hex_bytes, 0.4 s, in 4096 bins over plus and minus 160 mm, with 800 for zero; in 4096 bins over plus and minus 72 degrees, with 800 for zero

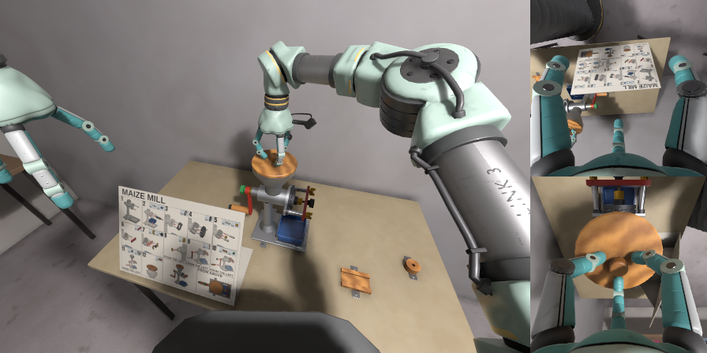R 29 333 485, 0 100 0, -72 0 -70, 43, tips 0 -29 147, 26 15 147, -26 15 147. L -331 200 250, 0 100 0, -99 0 -17, 142, tips 0 82 146, 70 -41 147, -71 -41 146. Base. Camera 1469, 0 65 76, 100 0 0

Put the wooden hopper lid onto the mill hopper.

807807566800800800B1C800800800800800800800800800800800800800800800000800800800800800800800800800800800800
